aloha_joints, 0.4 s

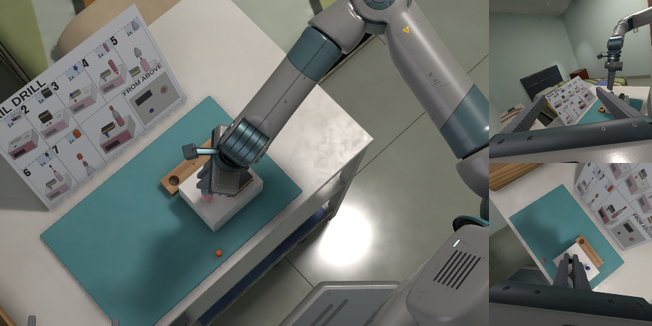R joints 99 18 -108 113 -105 62 59, 559 41 209, 24 22 -95, 67 -75 0, 10. L joints 3 33 47 122 105 -81 134, 489 414 389, 70 -71 -7, -70 -68 -21, 128. Torso joints 721. Camera 178 327 1721, 22 -23 -95, -72 -70 1
[0.053, 0.577, 0.816, 2.132, 1.825, -1.409, 2.346, 1.00, 1.729, 0.308, -1.877, 1.979, -1.830, 1.087, 1.027, 0.08, 0.721]

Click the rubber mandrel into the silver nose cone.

[0.056, 0.578, 0.812, 2.127, 1.823, -1.408, 2.345, 1.00, 1.714, 0.305, -1.884, 1.968, -1.841, 1.081, 1.024, 0.00, 0.720]
